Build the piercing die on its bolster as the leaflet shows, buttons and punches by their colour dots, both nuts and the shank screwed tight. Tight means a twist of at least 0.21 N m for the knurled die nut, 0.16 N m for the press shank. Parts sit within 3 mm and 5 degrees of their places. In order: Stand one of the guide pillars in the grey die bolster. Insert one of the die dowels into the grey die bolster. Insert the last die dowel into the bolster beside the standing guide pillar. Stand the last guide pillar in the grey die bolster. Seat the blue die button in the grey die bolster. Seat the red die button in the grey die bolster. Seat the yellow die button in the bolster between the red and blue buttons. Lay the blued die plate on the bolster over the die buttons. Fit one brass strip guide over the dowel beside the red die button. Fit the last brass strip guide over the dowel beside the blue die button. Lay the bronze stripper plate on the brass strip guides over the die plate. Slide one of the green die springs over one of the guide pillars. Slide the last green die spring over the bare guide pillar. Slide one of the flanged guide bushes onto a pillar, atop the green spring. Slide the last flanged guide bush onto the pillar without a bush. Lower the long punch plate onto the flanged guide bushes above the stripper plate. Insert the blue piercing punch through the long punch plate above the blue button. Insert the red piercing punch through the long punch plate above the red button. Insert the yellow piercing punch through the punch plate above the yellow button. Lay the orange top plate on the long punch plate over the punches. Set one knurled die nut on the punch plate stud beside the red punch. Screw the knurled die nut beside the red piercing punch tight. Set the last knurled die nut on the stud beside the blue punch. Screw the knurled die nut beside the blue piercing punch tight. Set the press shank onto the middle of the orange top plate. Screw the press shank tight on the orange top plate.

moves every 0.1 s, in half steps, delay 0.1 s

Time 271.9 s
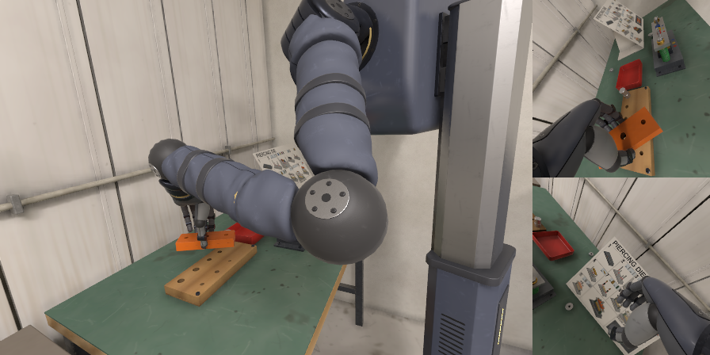C512 R550523525501600501402500521039t515520624i521574625m504574626r488575622l472576609e652471508 L456561388500600499505499400042t516482624i521425625m504425625r487425621l473429610e513525310

L502482609502472500500
L504480607502472500500e471548580
L511480604500472500500e479548590
L519480604500472502500e486544595
L532480601502472502500
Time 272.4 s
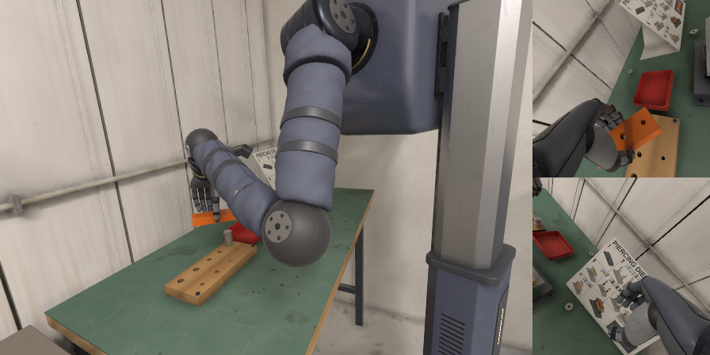C512 R550523525501600501402500521039t515520624i521574625m504574626r488575622l472576609e652471508 L457558417500600499531499405042t515482624i521425625m504425625r487425621l473429610e504537330

L546478595502474500500
L562476582502474500500
L577474573500472500500e527524577
L588476559500472500500e522516560
L595476546500472500500e509508543
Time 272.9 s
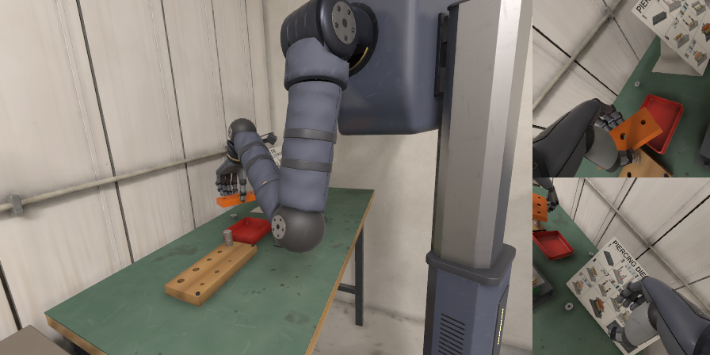C512 R550523525501600501402500521039t515520624i521574625m504574626r488575622l472576609e652471508 L473553441500600499555499416042t515482624i521425625m504425625r487425621l473429610e507546354

L599478535500474500500e496502538
L600476531502474500500e493502545
L602480529500472500500e522508560
L602482529500472500500e558508567
L603486528500474498500e573504560
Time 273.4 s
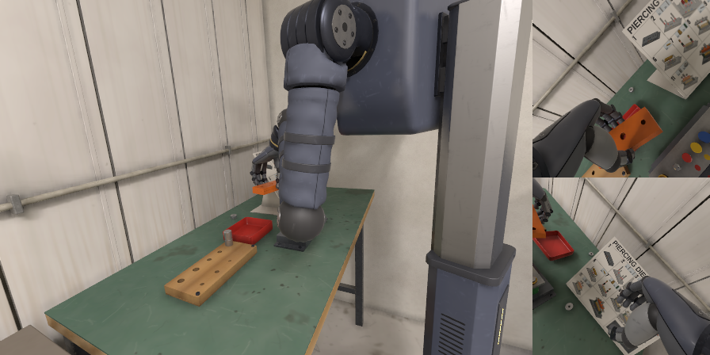C512 R549523525501600501402500521039t515520624i521574625m504574626r488575622l472576609e652471508 L500549450499600500574500433042t515482624i521425625m504425625r487425621l473429610e510547367

L599492527500474498500e556500555
L583508521500478500500e521496545
L560522517500482500500e498496530
L531530508498488498500e498500512
L512526502498492498500e505502497
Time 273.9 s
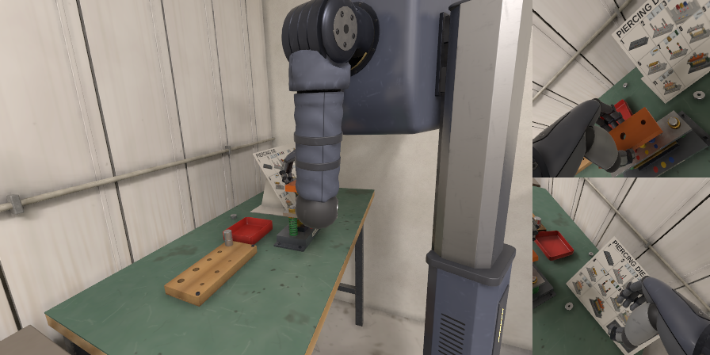C512 R550523525500600501402500521039t515520624i521574625m504574626r488575622l472576609e652471508 L521552457499600500587501450042t515482624i521425625m504425625r487425621l473429610e520547380

L504514499e504502493
Lt499471492m501509497e500500498
hold
hold
hold
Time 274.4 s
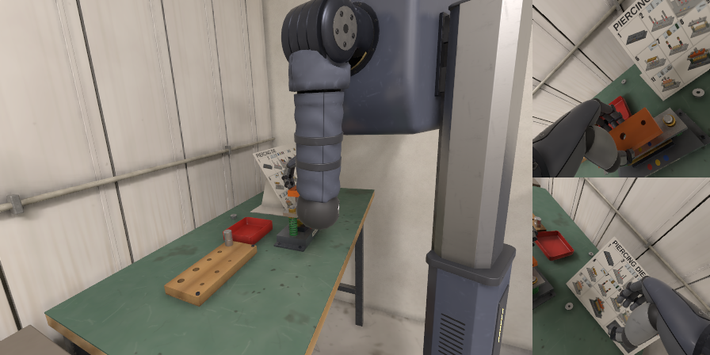C512 R550523525500600501402500521039t515520624i521574625m504574626r488575622l472576609e652471508 L522555457500600500588500452042t514482624i521425625m504425625r487425621l473429610e521547379

hold
L500496498502500498500
L500498498505502497500
L500502498505502497500
L498504498
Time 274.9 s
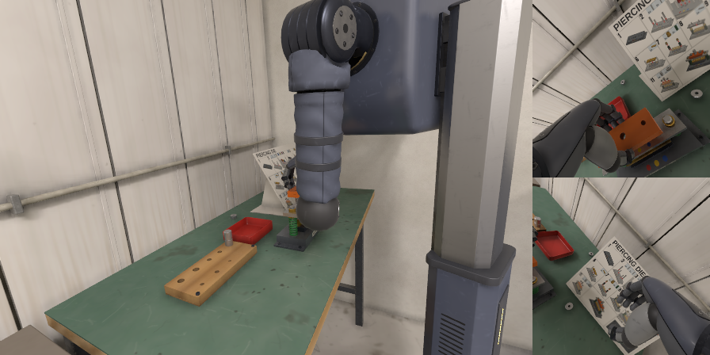C512 R550523525500600500402500521039t515520624i521574625m504574626r488575622l472576609e652471508 L522556457502600502587499451042t514482624i521425625m504425625r487425621l473429610e521547378

L498504498
L500502498
hold
Lt502471492r501504500
L500494500
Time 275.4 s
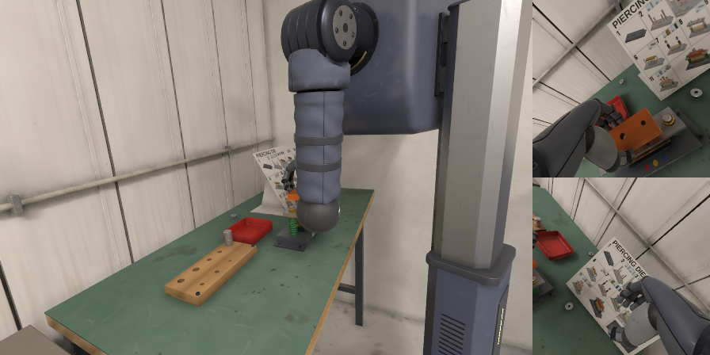C512 R550523525500600500402500521039t515520624i521574625m504574626r488575622l472576609e652471508 L522557457502600502587499451042t514482624i521425625m504425625r487424621l473429610e521548376

hold
hold
L500498500
L500502498
L500506498
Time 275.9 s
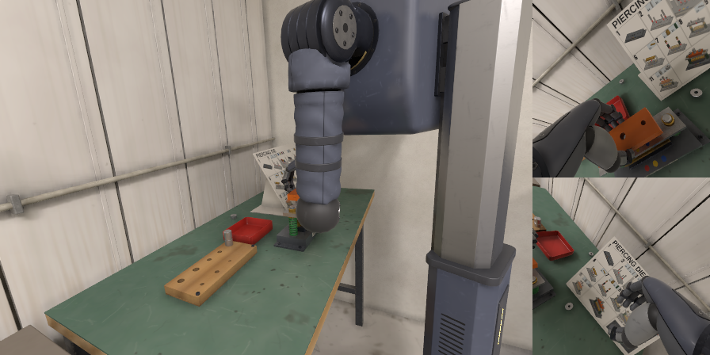C512 R550523525500600500402500521039t515520624i521574625m504574626r488575622l472576609e652471508 L522558457502600502587499451042t514482624i521425625m504425625r488424622l473429610e520548376

L500506498
L500504500
L500504500
L500504498
L500504498
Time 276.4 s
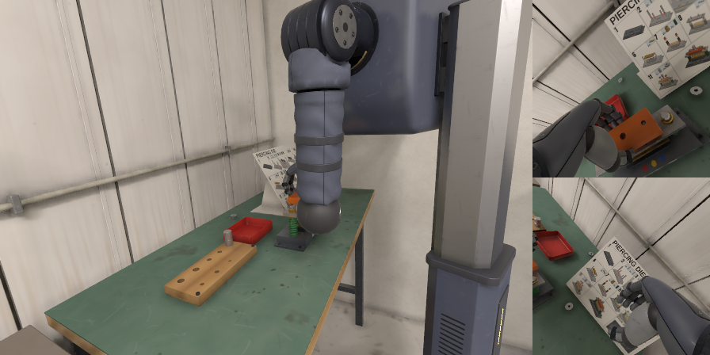C512 R550523525500600500402500521039t515520624i521574625m504574626r488575622l472576609e652471508 L522561457502600502587500451042t514482624i521425625m504425625r488424622l473429610e520548375

L500508498
L500494500
L500494498
hold
hold
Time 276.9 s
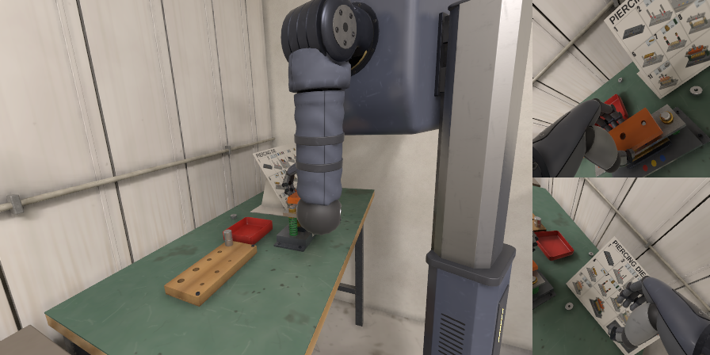C512 R550523525500600500402500521039t515520624i521574625m504574626r488575622l472576609e652471508 L522561457502600502587499451042t514482624i521425625m504425625r488424622l473429610e521548374

Lt503471492r500505499
hold
hold
L500492500
hold
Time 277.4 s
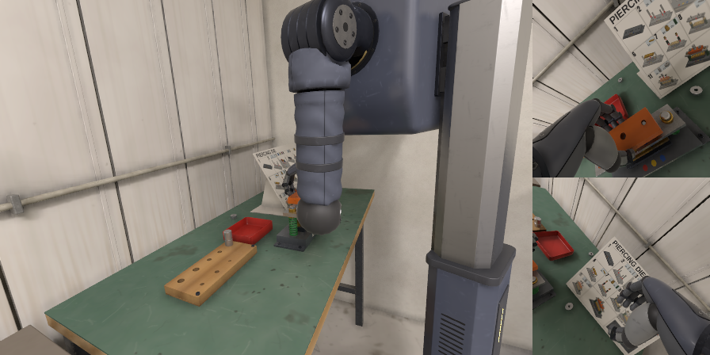C512 R550523525500600500402500521039t515520624i521574625m504574626r488575622l472576609e652471508 L522561457502600502587499451042t515482624i521425625m504425625r488425622l473429610e521548374

L500496498
L500502498
L500506498
L500506498
L500504500
